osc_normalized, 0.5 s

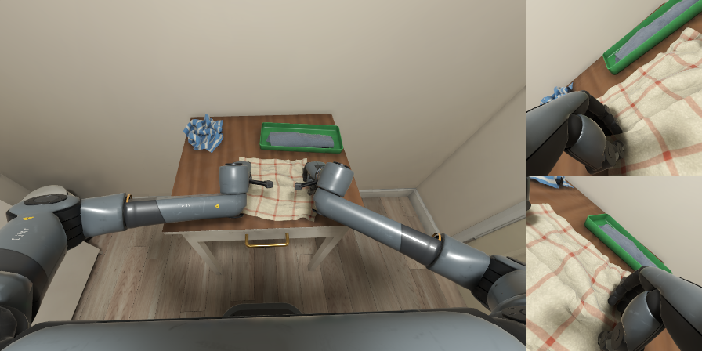R 532 -174 817, 2 0 -100, 100 0 2, 39, tips 17 17 123, 26 73 124, 6 74 124, -15 73 121. L 542 46 815, 2 0 -100, -100 -1 -2, 7, tips 18 -38 120, 25 -59 122, 6 -65 123, -14 -64 121. Base. Head -2 54. Camera 122 -2 1440, 59 -2 -81, -3 -100 0

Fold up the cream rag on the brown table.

[-0.005, -0.003, 0.005, 0.000, 0.000, 0.000, 0.27, 0.002, 0.019, 0.003, 0.000, 0.000, 0.000, 0.000, 0.000, 0.000, 0.000, 0.000, 0.000, 0.000, 0.000, -0.013, 0.000, 0.000, 0.000, 0.67, -0.005, 0.050, 0.015, 0.002, -0.017, 0.014, 0.000, 0.009, 0.007, 0.005, 0.039, 0.001, 0.000, 0.000, 0.000, 0.000, 0.000]
